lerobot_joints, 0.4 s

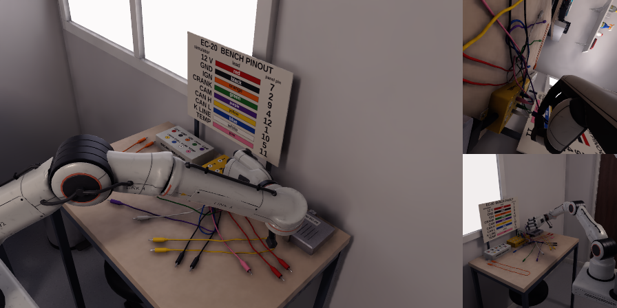R joints 38 52 63 -69 -111 22, 780 -207 123, 88 36 -30, -37 93 3, 0, tips 25 53 154, 26 78 156, 9 64 88, -14 62 79, -32 60 72. Torso joints 441. Base. Camera 54 -709 778, 64 52 -57, 66 -75 6
{"j1.pos": 37.6, "j2.pos": 52.4, "j3.pos": 63.4, "j4.pos": -68.7, "j5.pos": -111.5, "j6.pos": 21.8, "grip.pos": 0, "thumb_x.pos": 24.8, "thumb_y.pos": 53.4, "thumb_z.pos": 154.3, "index_x.pos": 26.1, "index_y.pos": 78.3, "index_z.pos": 155.8, "middle_x.pos": 8.9, "middle_y.pos": 64.1, "middle_z.pos": 88.2, "ring_x.pos": -14.5, "ring_y.pos": 61.7, "ring_z.pos": 78.9, "little_x.pos": -31.8, "little_y.pos": 59.7, "little_z.pos": 71.7, "t1.pos": 441.0, "forward.pos": 0.0, "left.pos": 0.0, "turn_left.pos": 0.0}

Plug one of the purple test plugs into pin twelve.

{"j1.pos": 37.6, "j2.pos": 52.2, "j3.pos": 63.7, "j4.pos": -68.8, "j5.pos": -111.1, "j6.pos": 21.6, "grip.pos": 0, "thumb_x.pos": 25.8, "thumb_y.pos": 65.4, "thumb_z.pos": 149.3, "index_x.pos": 28.1, "index_y.pos": 66.3, "index_z.pos": 150.7, "middle_x.pos": 8.9, "middle_y.pos": 64.7, "middle_z.pos": 88.1, "ring_x.pos": -15.4, "ring_y.pos": 62.2, "ring_z.pos": 78.0, "little_x.pos": -31.2, "little_y.pos": 59.5, "little_z.pos": 71.0, "t1.pos": 441.0, "forward.pos": 0.1, "left.pos": 0.0, "turn_left.pos": 0.0}
